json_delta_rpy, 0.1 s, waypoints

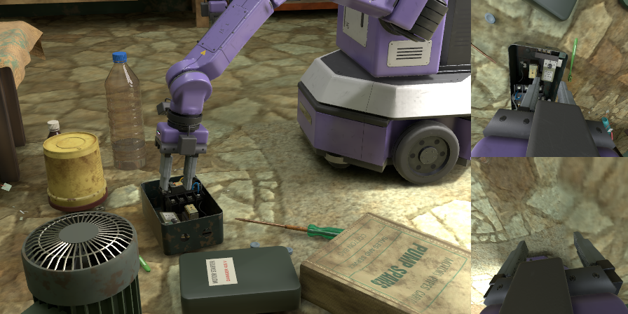R 477 -178 284, 0 0 -100, 0 -100 0, 94. L 622 407 134, 18 5 -98, 95 25 18, 38. Camera 619 1444 661, -11 -90 -42, -99 12 -1

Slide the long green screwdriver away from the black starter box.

{"right": {"position": {"x": -0.2, "y": -0.3, "z": 0.3}}, "left": {"position": {"x": -128.4, "y": 22.3, "z": -8.8}, "rotation": {"roll": -2.1, "pitch": 4.0, "yaw": 20.0}, "grip": 0.49}}
